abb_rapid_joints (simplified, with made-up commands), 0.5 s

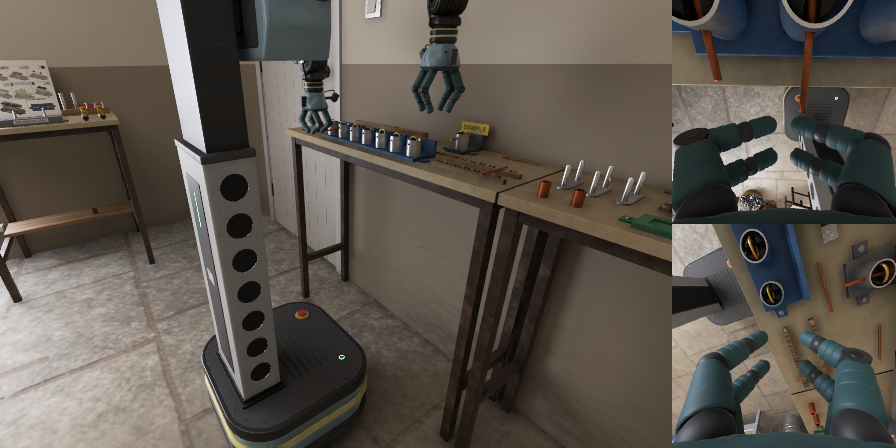R joints 116 49 -125 125 -84 68 -92, 384 -173 961, 0 1 -100, 94 -33 -1, 32, tips 19 -24 131, 19 24 131, -19 24 131, -19 -24 131. L joints 84 69 -121 138 -121 68 -14, 283 221 844, 0 0 -100, 0 -100 0, 12, tips 19 14 109, 19 -14 109, -19 -14 109, -19 14 109. Torso joints 729. Base. Camera -314 -755 1063, 51 74 -43, 82 -57 -1
T_ROB_R: MoveAbsJ [116.5,49.5,-125.5,124.5,-83.5,68.3,-92.4], v10, fine, tool0;
T_ROB_R: g_MoveTo 32.0;
T_ROB_R: Set_thumb [19.0,-24.1,130.6];
T_ROB_R: Set_index [18.6,24.1,131.0];
T_ROB_R: Set_middle [-18.6,24.3,130.5];
T_ROB_R: Set_ring [-18.6,-24.2,131.0];
T_ROB_L: MoveAbsJ [83.5,69.2,-120.6,138.2,-120.6,68.3,-14.4], v10, fine, tool0;
T_ROB_L: g_MoveTo 11.7;
T_ROB_L: Set_thumb [18.6,13.7,108.8];
T_ROB_L: Set_index [18.6,-14.1,108.9];
T_ROB_L: Set_middle [-18.6,-14.0,109.0];
T_ROB_L: Set_ring [-18.6,14.0,109.1];
Set_torso [729.5];
Set_base [0.0,0.0,0.0];

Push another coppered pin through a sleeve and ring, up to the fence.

T_ROB_R: g_MoveTo 32.1;
T_ROB_R: Set_thumb [19.0,-23.6,130.5];
T_ROB_R: Set_index [18.6,23.4,130.9];
T_ROB_R: Set_middle [-18.6,24.4,130.5];
T_ROB_R: Set_ring [-18.6,-24.3,131.0];
T_ROB_L: MoveAbsJ [84.1,67.0,-118.8,134.3,-117.3,67.8,-16.7], v40, fine, tool0;
T_ROB_L: g_MoveTo 11.5;
T_ROB_L: Set_thumb [18.6,13.8,108.7];
T_ROB_L: Set_index [18.6,-13.4,108.9];
T_ROB_L: Set_middle [-18.6,-13.2,109.0];
T_ROB_L: Set_ring [-18.6,14.1,109.0];
Set_base [0.0,-0.2,0.0];
